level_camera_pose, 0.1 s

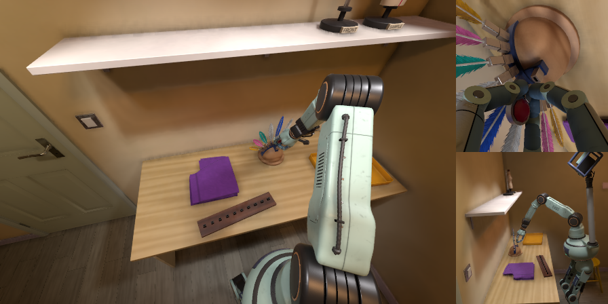R 290 687 653, -18 90 40, -71 16 -68, 4, tips 0 -14 146, 4 2 145, -11 7 145. Base. Camera 834, 0 76 66, 100 0 0
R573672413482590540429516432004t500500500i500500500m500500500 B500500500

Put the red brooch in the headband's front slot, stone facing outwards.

R572672413482590540430516431000t500508496i496498498m508491494
